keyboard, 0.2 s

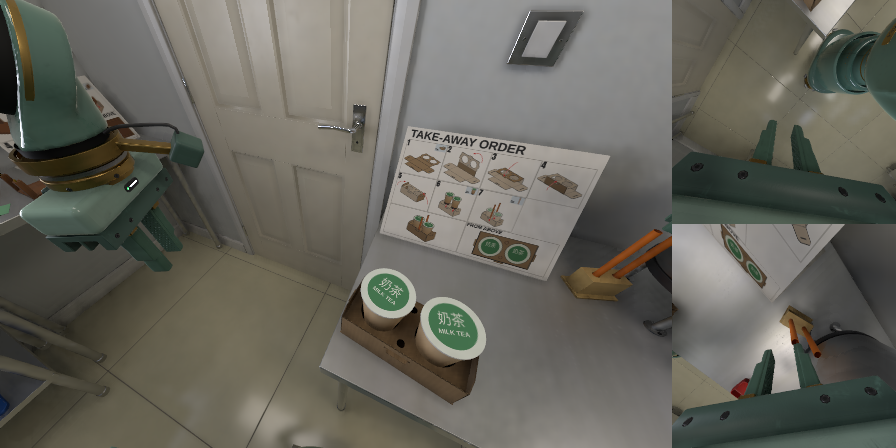R 573 257 272, -1 100 -1, 79 1 62, 28. L -224 231 185, 0 100 1, 5 1 -100, 22. Base. Camera 488, 0 69 72, 100 0 0

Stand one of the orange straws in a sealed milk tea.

R> d9 f3 w10
